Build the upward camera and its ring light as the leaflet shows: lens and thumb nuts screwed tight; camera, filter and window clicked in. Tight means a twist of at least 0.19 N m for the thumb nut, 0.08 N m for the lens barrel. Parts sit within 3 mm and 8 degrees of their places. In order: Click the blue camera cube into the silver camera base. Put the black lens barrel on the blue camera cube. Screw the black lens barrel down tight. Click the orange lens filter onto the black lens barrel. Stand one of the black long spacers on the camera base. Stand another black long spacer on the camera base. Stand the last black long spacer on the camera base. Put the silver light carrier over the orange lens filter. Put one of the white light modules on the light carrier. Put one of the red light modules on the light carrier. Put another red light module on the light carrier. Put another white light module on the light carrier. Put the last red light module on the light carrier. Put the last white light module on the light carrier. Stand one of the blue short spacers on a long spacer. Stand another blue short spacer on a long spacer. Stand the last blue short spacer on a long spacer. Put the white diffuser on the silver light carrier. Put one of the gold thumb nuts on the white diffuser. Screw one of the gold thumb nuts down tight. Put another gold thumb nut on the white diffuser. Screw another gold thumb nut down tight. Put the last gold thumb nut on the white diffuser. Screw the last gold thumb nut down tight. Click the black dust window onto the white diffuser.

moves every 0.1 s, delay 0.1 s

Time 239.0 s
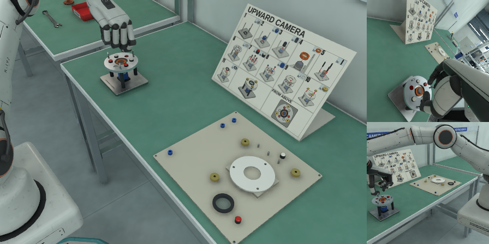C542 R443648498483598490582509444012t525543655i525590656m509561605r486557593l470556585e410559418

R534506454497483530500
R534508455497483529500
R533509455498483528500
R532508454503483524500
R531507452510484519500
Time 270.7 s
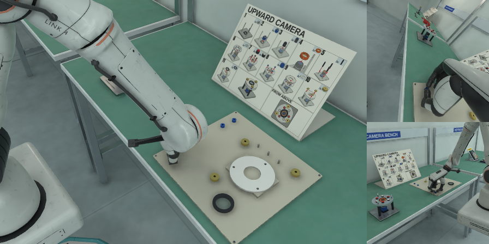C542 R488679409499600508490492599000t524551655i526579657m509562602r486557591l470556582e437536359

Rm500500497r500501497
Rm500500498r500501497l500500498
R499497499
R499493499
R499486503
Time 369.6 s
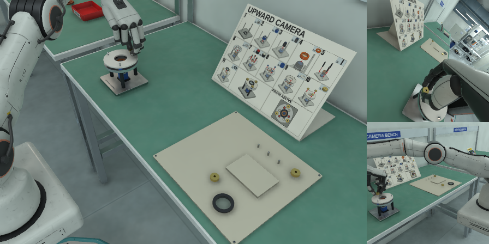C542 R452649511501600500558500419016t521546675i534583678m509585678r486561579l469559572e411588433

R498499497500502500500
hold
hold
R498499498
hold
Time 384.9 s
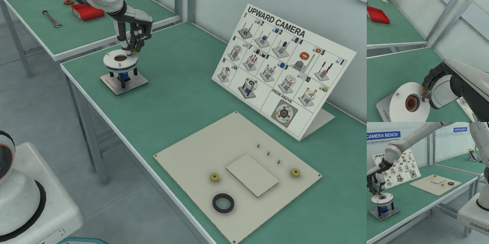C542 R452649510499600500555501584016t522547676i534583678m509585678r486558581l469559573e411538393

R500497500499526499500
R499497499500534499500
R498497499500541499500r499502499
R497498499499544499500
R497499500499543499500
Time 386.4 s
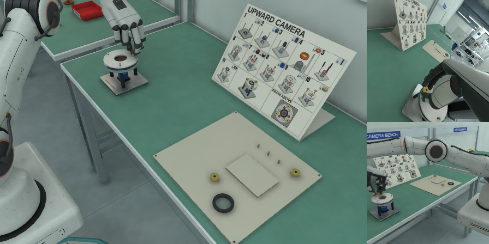C542 R452649511501600500561499421016t520548676i534584678m509586678r485561579l469560572e411588434

R499500497500503501500t503511498m499491497
R499499497
hold
Rt501509498i499496499m500494498
Rt500503499i500499499m500498499
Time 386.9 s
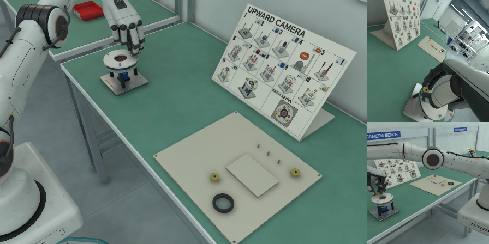C542 R452649511500600500556500417016t521547677i534583678m509585678r485561579l469560572e411591434

R499499498500499501500t500499500i500501500m500501500
R499498498500494500500t500499500i500501500m500501500
R498497499500487500500t500498500i500502500m500502500
R497496499500482500500t500498500i500502500m500503500
R498495499501477500500t500495500i500506500m500506500r500499502l500499502
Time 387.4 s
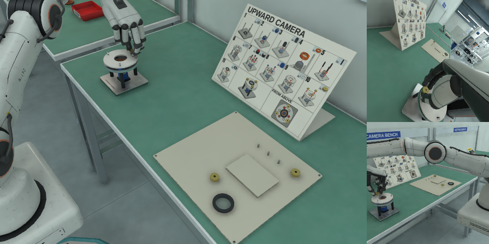C542 R452649511500600499570499429022t521544677i534587678m509588679r485561579l469560572e409579430

R498495499501473500500t500497500i499505500m500504500r500500505l500500504
R498496498501468500500m500502499r500499506l501498505
R498497498501464500500r500499504l502497508
R498497497501462500500r501496506l501497506
R499497497501461500500r501497505l500500502
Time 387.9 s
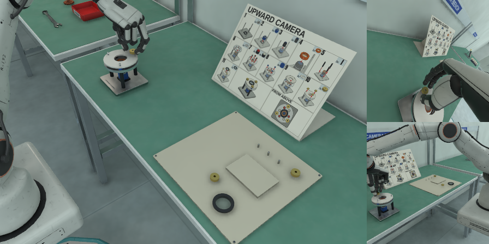C542 R451648511500600499598500483029t521541677i533592678m509592678r486559588l469556581e405555415

R500497497501459500500r500498505l500500502
R501497498502459501500
R501497498502459501500r500500503l501499503
R502497498501459500500
R501498498501463500500
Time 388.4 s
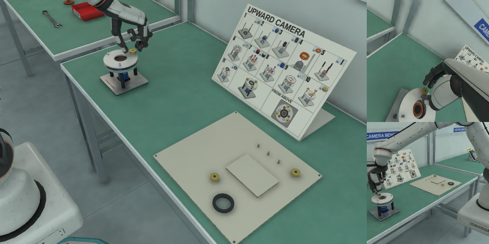C542 R452648511500600498582501558029t521541677i533592678m509592678r486557594l470556584e408540397

R501499498502469501500
R501499498502475501500
R501498498502480501500
R500499498501484501500
R500499498501485501500
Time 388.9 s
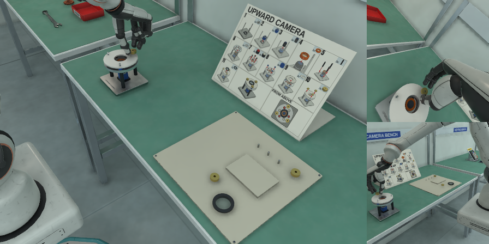C542 R452648510500600499547501588029t521541677i533592678m509592678r486557594l470556585e411538392

R500499498501486501500
R501499498501486501500
R501499499500486501500
R500499499500486501500
R499499499500486501500
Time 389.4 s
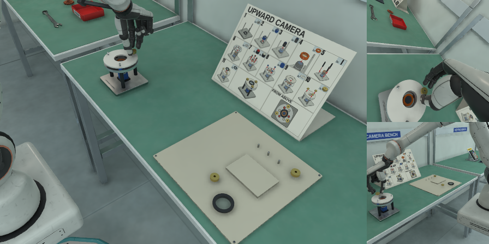C542 R452648510500600499522501598029t521541677i533592678m509592678r486557594l470556585e414538392

R500499498501484501500
R501499499501481501500
R501499499501479501500
R500500499500476501500
R500502498500473501500
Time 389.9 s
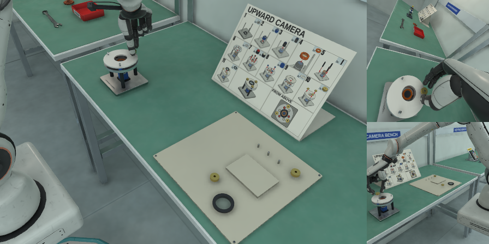C542 R452648511501600500485501599029t521541677i533592678m509592678r486557594l470556585e420542395

R501504499500468501500
R501503499500470502500
R500502498500483502500
R500500498
hold
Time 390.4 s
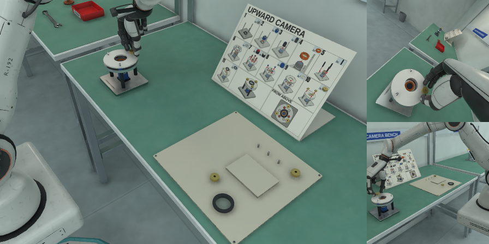C542 R452649511500600500448500585029t521541677i533592678m509592678r486557594l470556585e426549402

hold
R500500498
R500501498
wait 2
Rt501505500i500495500m500496500
hold
Rt500506500i500495500m500495500
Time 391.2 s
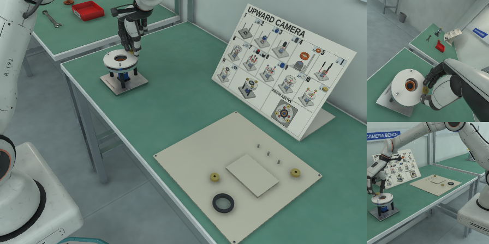C542 R452649510500600500448500585025t521543677i534589678m509590678r486557594l470556585e427549402

Rt500506500i500495500m500495500
Rt500506500i500494500
Rt500501499i500500499m500495500
Rt501517495i499492497m500494497r500501498l500500498
Rt503532488i497485494m499488494r500500496l501500496
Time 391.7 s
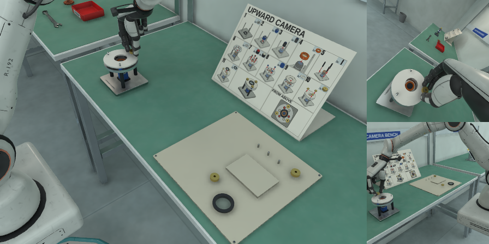C542 R452649511500600500448500585018t521546677i534586678m509584678r486557594l470556585e427549402

R499501498t505543482i496479492m499483491r500500496
Rr500500496l501501496
Rt505540483r500500496l501501496
Rr499500496
R498500499500508501500r499501496l500501497
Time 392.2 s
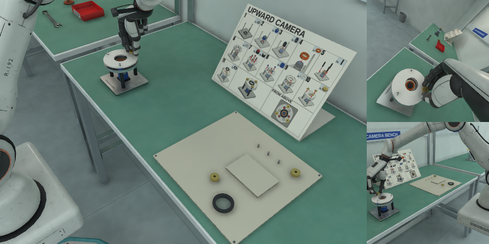C542 R452649510500600500448500585013t521549676i534584678m509583677r487557587l470557578e427549402

R498500499500523501500r500501496l500501497
R498500499500532500500
R498499499501532499500r500501497l500501497
R498499500501528499500
R498499500500524499500t507540483r499502498l500501498
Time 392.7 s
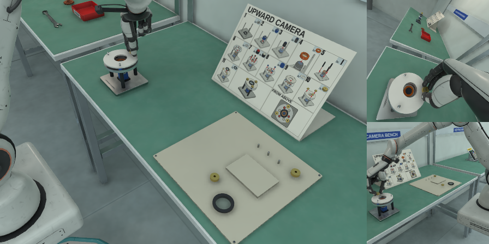C542 R452650510498600499491500600013t520549676i534584678m509584677r486558582l469558573e419541395

R498499499500520499500
R499500499500518499500
R499500499501513499500t508540483r500502499
hold
R499500499500501499500
